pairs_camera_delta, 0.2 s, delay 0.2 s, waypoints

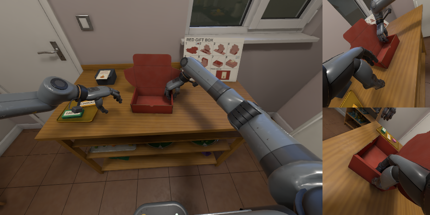R 66 -61 749, -1 69 73, -100 1 -2, 3, tips 17 38 123, 24 58 124, 6 57 124, -13 56 121. L -234 -10 577, 14 56 82, -65 67 -35, 60, tips 16 -9 124, 27 -85 124, 6 -85 125, -16 -85 121. Base. Head -4 47. Camera 1404, 0 -68 -73

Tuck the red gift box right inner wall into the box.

R: position x=+12 y=-12 z=+11 rotation rx=+0.1 ry=+0.2 rz=-0.1 grip=-3 thumb thumb_x=+4 thumb_y=+27 thumb_z=-13 index index_x=-1 index_y=-16 index_z=-7 middle middle_x=+0 middle_y=-8 middle_z=-4 ring ring_x=+0 ring_y=-6 ring_z=-2 | L: position x=-1 y=+0 z=+0 rotation rx=+0.4 ry=+0.4 rz=+0.3 thumb thumb_x=+0 thumb_y=+0 thumb_z=+0 index index_x=+0 index_y=+0 index_z=+0 middle middle_x=+0 middle_y=-1 middle_z=+0 ring ring_x=+0 ring_y=+0 ring_z=+0 | base forward=+0 left=+0 turn_left=+0.1
